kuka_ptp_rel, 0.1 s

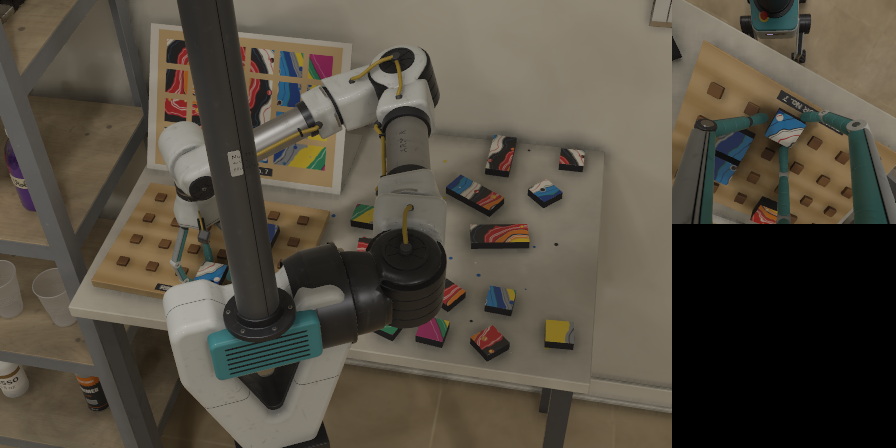R joints 99 22 -105 120 89 -76 39, 458 34 37, 0 0 -100, 52 85 0, 59, tips 0 -34 199, 31 17 200, -32 18 200. Torso joints 334. Base. Camera -806 60 1356, 70 -15 -70, -26 -96 -6

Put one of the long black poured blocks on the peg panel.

PTP_REL {A1 0.92, A2 1.10, A3 0.79, A4 0.50, A5 1.30, A6 -0.67, A7 -0.53}
GRIP(67.8)
